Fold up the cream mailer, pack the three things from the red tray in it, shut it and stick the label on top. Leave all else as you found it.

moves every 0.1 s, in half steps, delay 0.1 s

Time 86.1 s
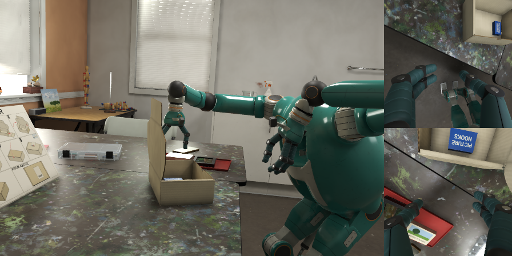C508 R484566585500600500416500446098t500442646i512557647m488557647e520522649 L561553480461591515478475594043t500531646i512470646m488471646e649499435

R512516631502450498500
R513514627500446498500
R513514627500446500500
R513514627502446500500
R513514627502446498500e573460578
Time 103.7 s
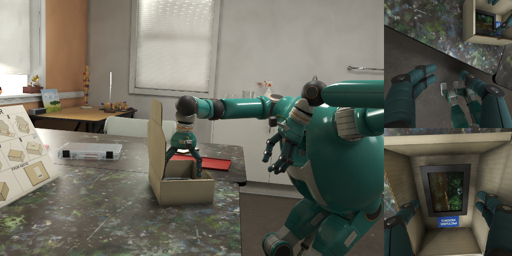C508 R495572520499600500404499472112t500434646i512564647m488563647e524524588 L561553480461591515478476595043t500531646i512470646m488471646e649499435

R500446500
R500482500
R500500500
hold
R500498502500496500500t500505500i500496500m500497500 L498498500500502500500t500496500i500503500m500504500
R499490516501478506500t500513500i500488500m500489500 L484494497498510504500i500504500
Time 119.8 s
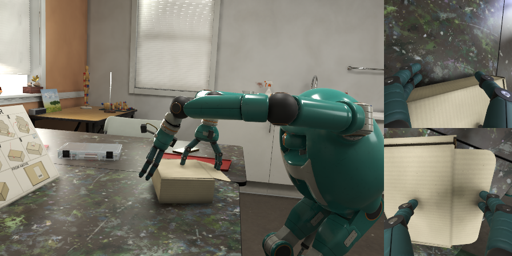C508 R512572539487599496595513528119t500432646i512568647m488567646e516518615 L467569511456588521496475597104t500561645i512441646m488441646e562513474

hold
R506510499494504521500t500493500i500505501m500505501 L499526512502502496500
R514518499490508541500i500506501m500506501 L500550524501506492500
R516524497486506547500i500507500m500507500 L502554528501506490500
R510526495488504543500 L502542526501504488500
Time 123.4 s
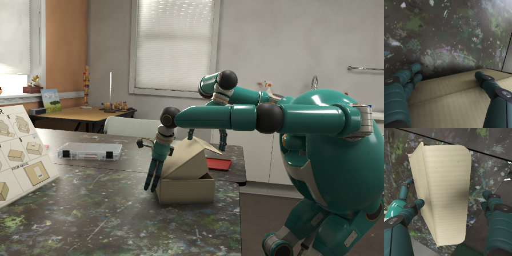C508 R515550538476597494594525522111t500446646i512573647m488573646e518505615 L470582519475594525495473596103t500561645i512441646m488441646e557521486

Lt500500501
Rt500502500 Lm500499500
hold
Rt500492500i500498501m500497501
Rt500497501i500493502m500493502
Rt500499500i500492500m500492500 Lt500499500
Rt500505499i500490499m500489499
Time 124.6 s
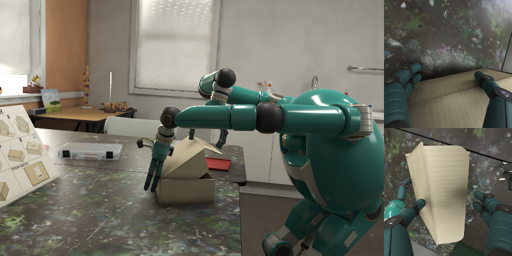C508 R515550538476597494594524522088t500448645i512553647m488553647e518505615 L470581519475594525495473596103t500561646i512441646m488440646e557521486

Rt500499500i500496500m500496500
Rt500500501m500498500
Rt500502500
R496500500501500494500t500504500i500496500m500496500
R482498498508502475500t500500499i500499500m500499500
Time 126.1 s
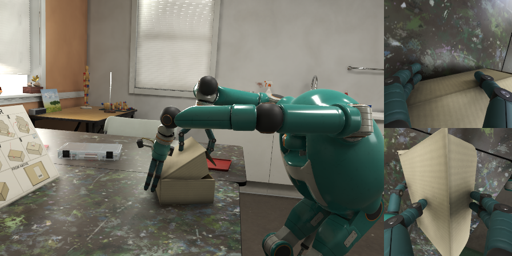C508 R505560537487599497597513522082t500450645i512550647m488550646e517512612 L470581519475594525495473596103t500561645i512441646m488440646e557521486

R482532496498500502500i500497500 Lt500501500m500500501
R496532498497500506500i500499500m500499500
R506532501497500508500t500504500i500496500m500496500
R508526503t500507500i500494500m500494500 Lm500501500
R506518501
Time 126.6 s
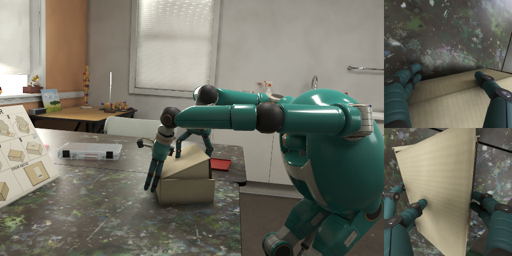C508 R504567536481598495596519522082t500451645i512550646m488550646e517515613 L470581519475594525495473596104t500561645i512441646m488439647e557521487

R504512502t500506501 Lt500501501
hold
hold
R506508503501500494500t500505500i500497500m500496500
R512512505503500490500t500502500i500498500m500498500 Lt500499500
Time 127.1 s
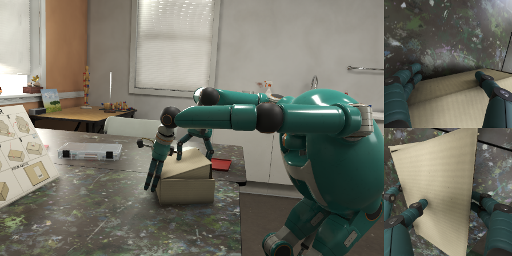C508 R505568537482598495596519522080t500451645i512549646m488548646e517516614 L470581519475594525495473596105t500562646i512441646m488440647e557521486

R514514505506500481500t500499500i500501500m500501500
R516514505506500477500t500499500i500503500m500503500
R514516505504500480500t500498500i500505500m500505500
R512518505505500484500t500498500i500506500m500506500
R510518503503500488500t500495500i500508500m500508500
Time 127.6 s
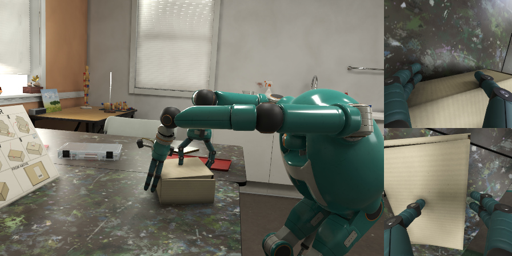C508 R508572538497600499597503522090t500445645i512552646m488552646e517519612 L470582519475594525495473596103t500561646i512441646m488440647e557521486

R506514501t500495501
R502510500502500496500t500495501
R500510500
hold
R498510500502500496500
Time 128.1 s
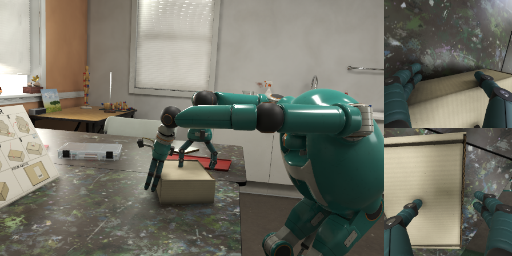C508 R509573538498600499598502522100t500440646i512558647m488558646e517519612 L470581519475594525495473596103t500561646i512441646m488440647e557521486

R500504500t500505500i500495500m500495500 L498500498t500496500i500505500m500504500
R500476502500500500500t500513500i500488500m500488500 L491486493499502510500t500488500i500512500m500511500
R501444508499500506500i500488500m500488500 L490468481498502520500i500512500m500512500
R496436524499502512500i500488500m500488500 L506446449498502518500t500492499i500512500m500512500
R488454547501504514500t500504500i500488500m500488500e500464542 L523432422499500510500t500495499i500512500m500512500
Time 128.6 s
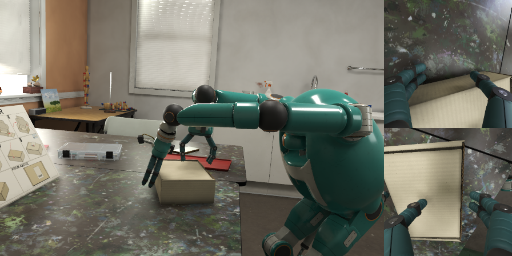C508 R508564540492600499597508521077t500452646i512546646m488546646e517514615 L469575514466591524499474597080t500550646i512453646m488452647e560517478

R469474583504510518500t500503500i500488500m500488500e500470572 L530428409501500506500t500496500i500512500m500512500
R456488616506512520500t500506500i500488500m500488500 L536430406500498504500t500494500i500512500m500512500
R451494631506514522500t500508500i500488500m500488500 L546436408498490502500t500492500i500512500m500512500
R453494631506514524500t500509500i500489500m500489500 L558444408496482500500t500491500i500512500m500512500
R453492631508514523500t500512500i500495500m500495500 L572456409494470497500t500489500i500512500m500512500
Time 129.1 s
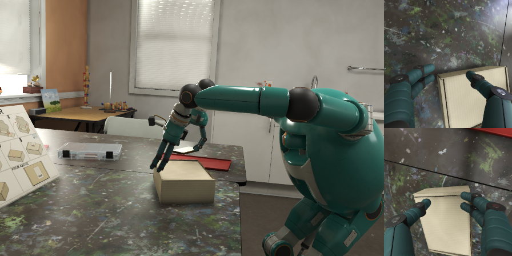C508 R497560570473596505596526511051t500460646i512529647m488528647e519510641 L480557489460590519492476597054t500541645i512470647m488469647e575506457

R453492629508514523500t500512500i500495500m500496500 L583470414493458495500t500488500i500512500m500512500
R451492629508514523500t500508500i500499500m500499500 L587478416491452493500t500488500i500511500m500512500
R451494629506514524500t500503499i500495499m500495499e551486596 L589480418491452491500t500488500i500505500m500506500e573462461
R453494631506514524500t500503500i500499500m500499500e558482591 L585480422491452493500t500488500i500505500m500505500
R455494630506514526500t500505499i500497500m500497500 L576482429493458493500t500497500i500501500
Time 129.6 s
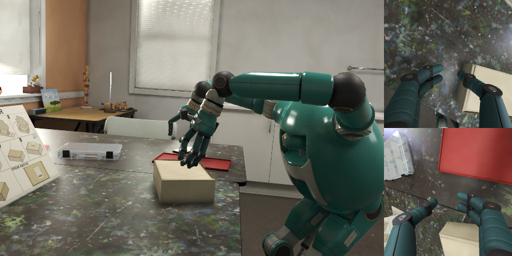C508 R484558605454587516589546501035t500471645i512523646m488523646e532507668 L503550466462592495452484586023t500523646i512483647m488483647e596497444

R459494630506512526500t500510498i500494499m500495499 L546488456495474494500t500495498i500507498m500507498
R461496630508512523500t500501500i500499500m500499500 Lt500496500i500501500m500501500
R466494632508514523500t500499501i500502501m500502501 Lt500496499i500502499m500503499
R470494633506514524500i500504501m500503501 Lt500492497i500505498m500505498
R474494633506514524500 Lt500501500i500499500m500499500
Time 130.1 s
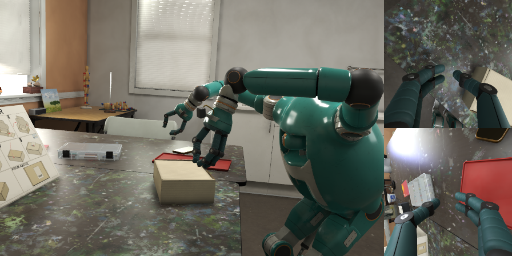C508 R474556641438574528576565495030t500475645i512523647m488523647e551504687 L509549460465593489442487580012t500517644i512487645m488488646e600496442

R476496633506514524500 Lt500497499i500502499m500502499
R480496632506514524500 L500500500t500501502i500496501m500496501
R484496632506512524500 Lt500500501i500500501m500500501
R486496634506512524500e558486521 Lt500497499i500503500m500503499
R486496634504514522500 Lt500501501i500498501m500498501
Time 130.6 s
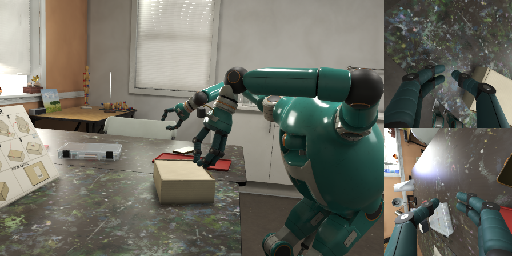C508 R469554678428557540559581491032t500475646i512524647m488523647e569498695 L509549460465593489442487581010t500515645i512487646m488488646e600495442

R486496632504514522500 Lt500501501
R488496634506512524500
R488496634506512524500
R488496634506514522500
R486496632506514522500e496512502
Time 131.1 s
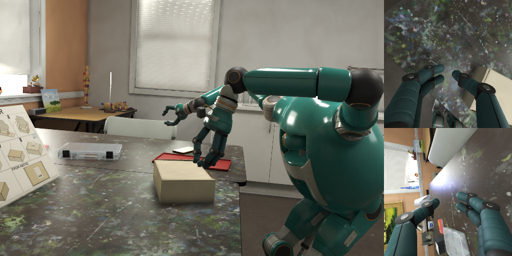C508 R465552714424539552539591489032t500475646i512524647m488523647e576496696 L509549460465593489442487581014t500516645i512485646m488485647e600495442

R485496628506512522500
R487496606506510520500
R493498577503508514500
R496500541503504508500
hold
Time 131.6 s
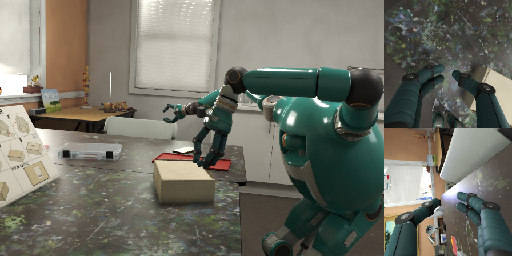C508 R462551739423525559524597491032t500475646i512524647m488523647e572499696 L509549460465593489442487581014t500516645i512485646m488485647e600496442

hold
hold
hold
hold
B506501505
B516503513
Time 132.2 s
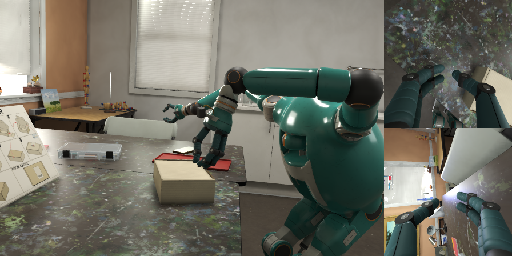C508 R462551739423525559524597491032t500475646i512524647m488523647e571500695 L509549460465593489442487581014t500516645i512485646m488485647e600496442

B527505522
B537507530
B546509537
B554510544
B560512548
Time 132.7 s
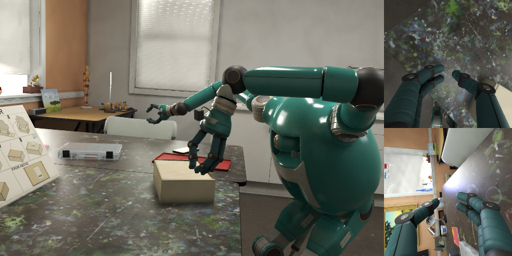C508 R430551710417525551525597493032t500475646i512524647m488523647e539500676 L506549438466593486434487574014t500516645i512485646m488485647e598496427

R498500498 B564513552
B566514554
B565513554
B563513552
B560512549
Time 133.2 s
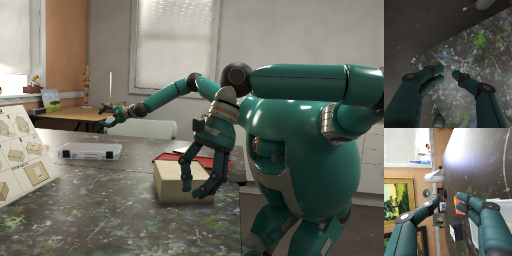C508 R377551647409525534526597499032t500475646i512524647m488523647e491500635 L505549395470593479421487560014t500516645i512485646m488485647e598496403

B555511545
B547510539
B538508531
B528505523
B518503515
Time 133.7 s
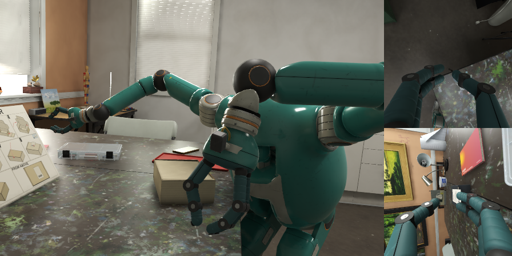C508 R347551594405525520526597503032t500475646i512524647m488523647e463500602 L510549363473593475413487547014t500516645i512485646m488485647e601496386

hold
hold
hold
hold
hold
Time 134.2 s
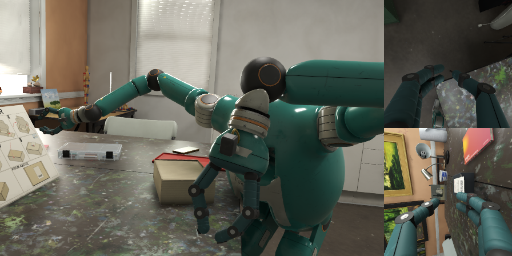C508 R345550589405524519525597503032t500475646i512524647m488523647e462500599 L512549360473593475412487546014t500516645i512485646m488485647e601496385

hold
hold
hold
B502498500
B508493500
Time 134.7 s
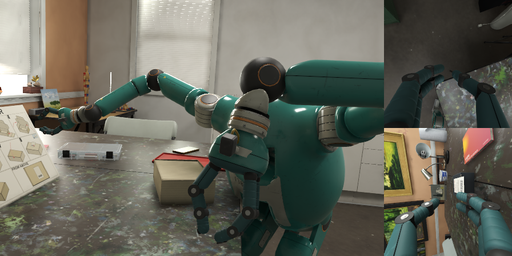C508 R344550588405524518525597503032t500475646i512524647m488523647e461500599 L511549360473593475412487546014t500516645i512485646m488485647e601496385

B514489500
B514489500
hold
hold
hold
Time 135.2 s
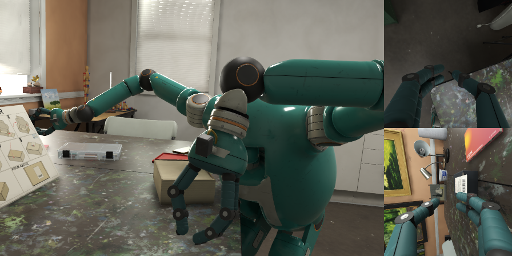C508 R338551587405525518526597503032t500475646i512524647m488523647e455500598 L505549359474593475412488546014t500516645i512485646m488485647e595496385

hold
hold
hold
hold
R474532504500502500500
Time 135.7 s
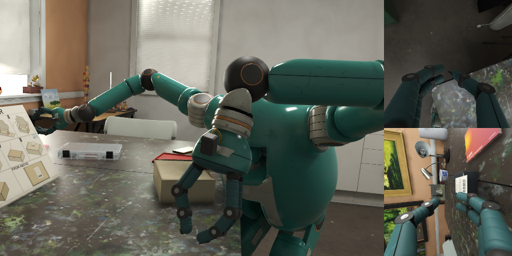C508 R338550587405525518525597503032t500475646i512524647m488523647e455500598 L506549359473593475412487546014t500516645i512485646m488485647e595496385

R447566509500504500500
R434582508500504500500
R437576510500506500500
R443562511
R447550511500504500500
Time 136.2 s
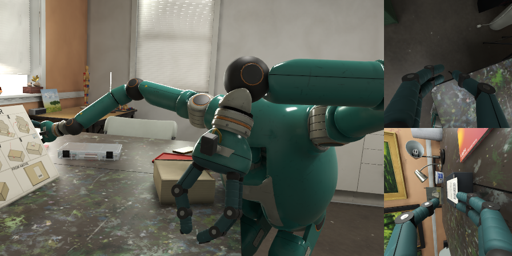C508 R323569590405525522525597501032t500475646i512524647m488523647e441514584 L505549359473593475412487546014t500516645i512485646m488485647e595496385

R453534510
R459520508
R463512507
R466512505
R480508504
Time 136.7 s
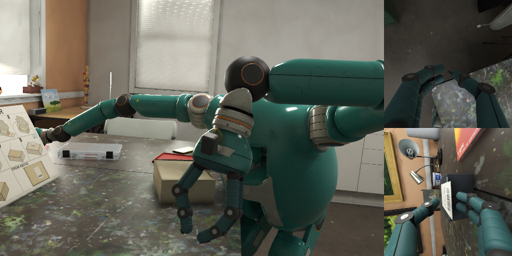C508 R312575592406525523526597501032t500475646i512524647m488523647e435530572 L506549359473593475412487546014t500516645i512485646m488485647e595496385

hold
hold
hold
Rt500505500i500495500m500495500
Ri500494500
Rt500506500m500495500
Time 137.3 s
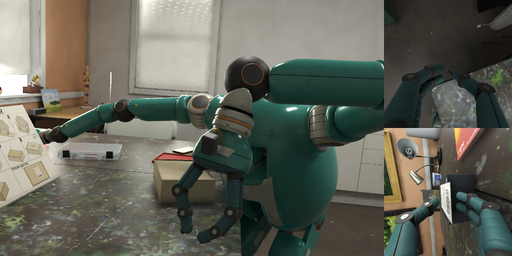C508 R311576593406525523525597501028t500477646i512522647m488522647e434531571 L505549359473593475412487546014t500516645i512485646m488485647e595496385

Rt500505500i500494500m500494500
Rt500505500i500494500m500495500
Rt500505500i500494500m500494500
Rt500505500i500494500m500494500
Rt500505500i500494500m500494500
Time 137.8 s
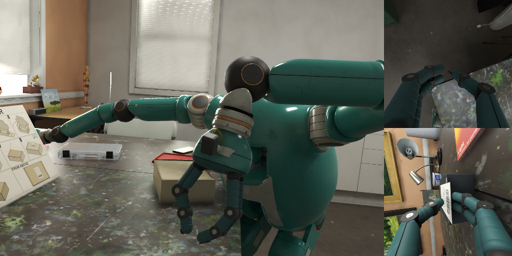C508 R311576593406525523525597501012t500485646i512514647m488514647e434531571 L505549359473593475412487546014t500516645i512485646m488485647e595496385

Rt500505500i500494500m500494500
Rt500505500i500494500m500494500
Rt500505500i500495500m500495500
Rt500502499i500498499m500498499
Rt500505497i500495497m500496497
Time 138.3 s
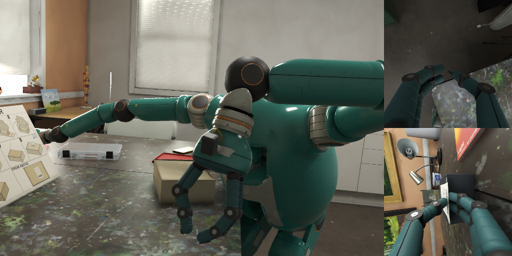C508 R311576593406525523525597501000t500491646i512507648m488506647e434531571 L505549359473593475412487546014t500516645i512485646m488485647e595496385

R506496499t500510495i500492496m500493496
R516490497t500512494i500491495m500492496
R530474495t500511495i500492496
R540458494
R549446492
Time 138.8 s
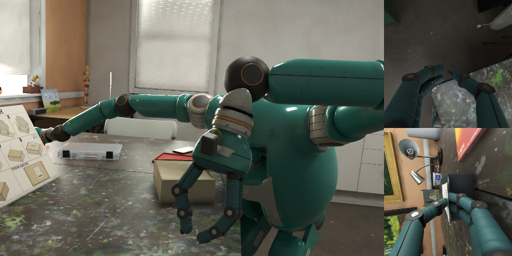C508 R315572592406524523525597501000t500493645i512506646m488505646e437520578 L505549359473593475412487546014t500516645i512485646m488485647e595496385

R557438487
R567426484
R577418481500498500500
R587426480
R587442480e570462562
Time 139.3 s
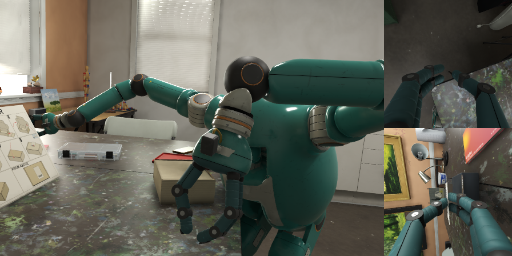C508 R333553588406525523526597501000t500493645i512506646m488505646e453501596 L505549359473593475412487546014t500516645i512485646m488485647e595496385

R557468487
R520490494
hold
hold
hold
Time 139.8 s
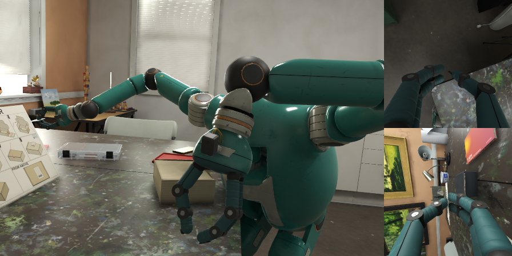C508 R343547585406525523526597502000t500493645i512506646m488505646e458499601 L505549359473593475412487546014t500516645i512485646m488485647e595496385

hold
B498500498
B493501491
B485502480
B477503470
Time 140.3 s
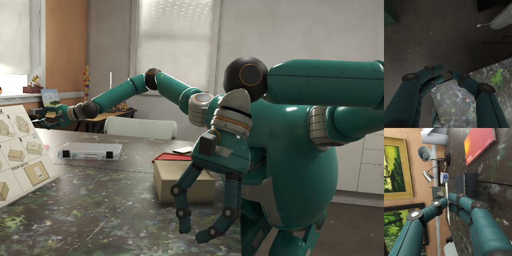C508 R345547590406525524526597501000t500493645i512506646m488505646e463499606 L504549361473593475413487547014t500516645i512485646m488485647e594496386

B469504460
B462506451
B456507443
B451508436
B447509430
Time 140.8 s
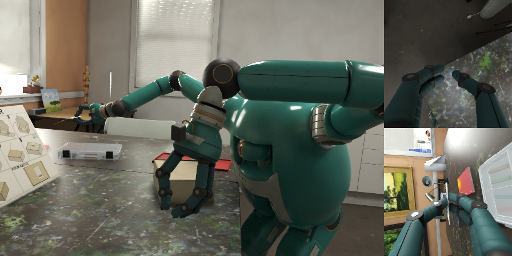C508 R377547639412525540526597497000t500493645i512506646m488505646e499499636 L494549386469593480422487562014t500516645i512485646m488485647e585496396

B443510425
B440511422
B438512419
B438512419
B439511420
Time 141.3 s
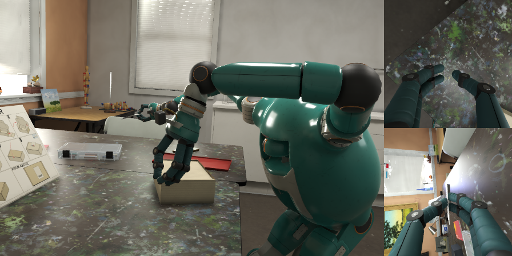C508 R447547706427525564524597490000t500493645i512506646m488505646e564499668 L486549430465593490443487581014t500516645i512485646m488485647e577496413

B441511422
B444510425
B447509429
B451508436
B456507443
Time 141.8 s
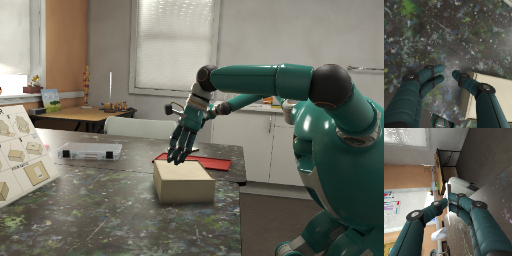C508 R530547748447525581520597483000t500493645i512506646m488505646e630499680 L491549473463593500468487594014t500516645i512485646m488485647e573496431

B463506452
B470505460
B477503470
B484502480
B493501490
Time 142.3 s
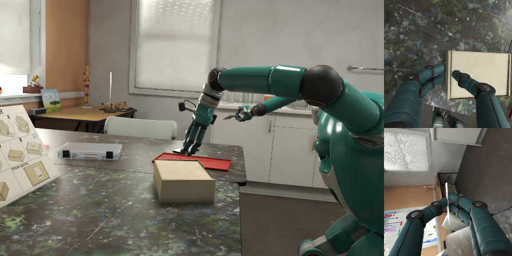C508 R580547761460525588517597481000t500493645i512506646m488505646e664499679 L499549495464593506483487598014t500516645i512485646m488485647e574496439

hold
hold
hold
hold
hold
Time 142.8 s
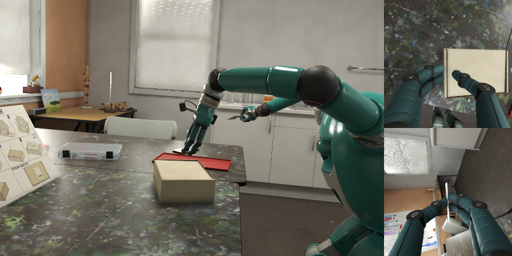C508 R583547762461525589517597480000t500493645i512506646m488505646e665499679 L499549496464593506484487598014t500516645i512485646m488485647e573496440

hold
hold
hold
R457500466500490500500
R412502432500482498500
R392502417500478498500
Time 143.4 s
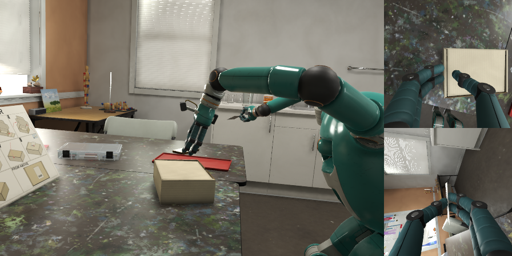C508 R577547757457525587518597481000t500493645i512506646m488505646e662499679 L500549496464593506484487598014t500516645i512485646m488485647e574496440

R396502417500478498500
R400502415500478498500
R403502408500480500500
R409500404500482500500
R413500399500482498500
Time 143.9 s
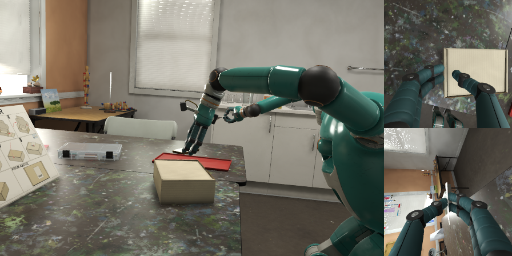C508 R549548734442526577523596485000t500493645i512506646m488505646e650503681 L500549496464593506484487598014t500516645i512485646m488485647e573496440

R417502397500482498500
R420502395500484500500
R424500392500484500500e437512494
R426500390500484500500
R430500388500486500500
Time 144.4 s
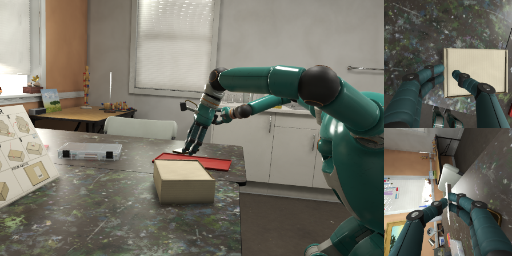C508 R527548705431527568526596488000t500493645i512506646m488505646e634507680 L500549496464593506484487598014t500516645i512485646m488485647e574495440

R436504385498486498500
R441500383500486498500
R449500378500486500500e431506474
R455502376500486500500
R461500373500486500500
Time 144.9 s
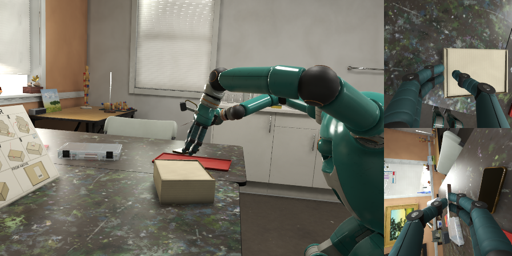C508 R511549673424528558528596491000t500493645i512506646m488505646e615510674 L500549496464593506484487598014t500516645i512485646m488485647e573496440

R471500372500488498500
R478500369500488498500
R484502369500486500500
R490502368500486500500e435506448
R496502368500488500500e437504443
